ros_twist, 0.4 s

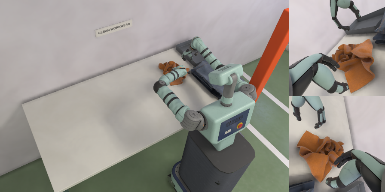R 680 -213 164, -12 -29 -95, 71 64 -28, 39, tips 13 14 104, 18 65 105, 3 66 105. L 612 -50 113, 10 -12 -99, -98 17 -12, 44, tips 12 -11 104, 18 -68 106, 4 -68 105. Base. Camera -548 949 1554, 57 -35 -75, -50 -87 3

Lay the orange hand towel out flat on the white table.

right_twist: {linear: {x: 0.014, y: 0.052, z: -0.028}, angular: {x: -0.28, y: -0.03, z: 0.50}}
right_gripper: {position: 0.039}
right_thumb: {thumb_x: 0.000, thumb_y: 0.000, thumb_z: 0.000}
right_index: {index_x: 0.000, index_y: 0.000, index_z: 0.000}
right_middle: {middle_x: 0.000, middle_y: 0.000, middle_z: 0.000}
left_twist: {linear: {x: -0.009, y: 0.037, z: -0.039}, angular: {x: 0.05, y: -0.08, z: -0.11}}
left_gripper: {position: 0.045}
left_thumb: {thumb_x: 0.000, thumb_y: 0.000, thumb_z: 0.000}
left_index: {index_x: 0.000, index_y: 0.000, index_z: 0.000}
left_middle: {middle_x: 0.000, middle_y: 0.000, middle_z: 0.000}
cmd_vel: {linear: {x: 0.000, y: 0.000}, angular: {z: 0.000}}
